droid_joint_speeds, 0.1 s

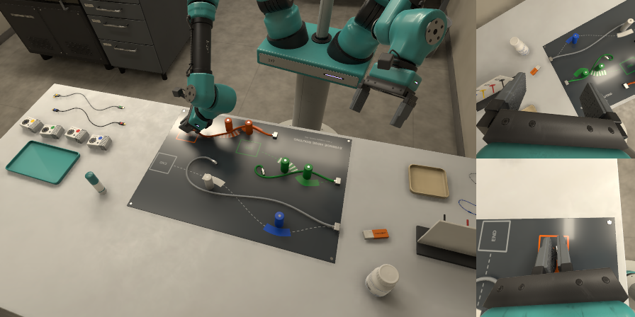R joints -8 54 78 104 -67 121, 717 -227 32, 25 -67 -70, -94 -35 -1, 9. L joints 0 15 114 -56 10 -166, 666 327 274, 70 -10 -71, -39 -88 -26, 94. Camera 1235 320 801, -49 -33 -80, -47 88 -8

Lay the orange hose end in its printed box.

[0.01, 0.03, -0.02, -0.02, 0.02, 0.02, 1.00, 0.00, 0.00, 0.00, 0.00, 0.00, 0.00, 0.00]
